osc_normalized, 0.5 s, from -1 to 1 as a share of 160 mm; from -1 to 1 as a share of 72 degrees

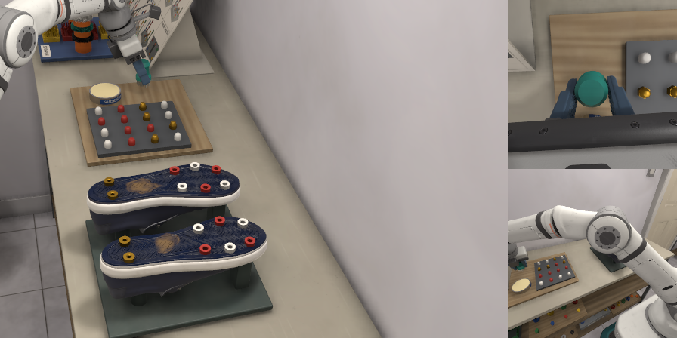R 542 551 851, 36 2 -93, 6 -100 0, 36. Base. Camera 281 -868 1663, 30 74 -60, 95 -31 10

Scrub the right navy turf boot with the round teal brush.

[-0.526, 0.061, -0.052, 0.004, 0.003, -0.025, 0.99, 0.000, 0.000, 0.000]
